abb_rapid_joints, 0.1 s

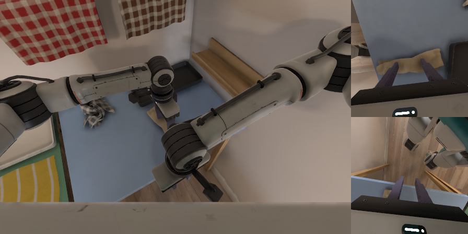R joints 87 10 -111 124 75 -74 85, 248 -14 72, 0 0 -100, -53 85 0, 40. L joints 68 16 -85 84 69 -87 9, 463 41 47, 0 1 -100, 86 51 0, 78. Torso joints 376. Base. Head 0 56. Camera 141 0 573, 56 0 -83, 0 -100 0
T_ROB_R: MoveAbsJ [87.2,10.5,-111.0,124.2,75.3,-74.1,84.5], vmax, fine, tool0;
T_ROB_R: g_MoveTo 39.8;
T_ROB_L: MoveAbsJ [68.1,16.3,-84.9,84.4,69.0,-87.1,8.6], vmax, fine, tool0;
T_ROB_L: g_MoveTo 78.4;
Set_torso [375.9];
Set_base [0.0,0.0,0.0];
Set_head [0.0,55.9];

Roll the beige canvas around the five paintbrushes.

T_ROB_L: MoveAbsJ [67.9,16.2,-85.0,84.2,68.8,-86.9,8.5], vmax, fine, tool0;
Set_base [-0.2,0.0,0.0];
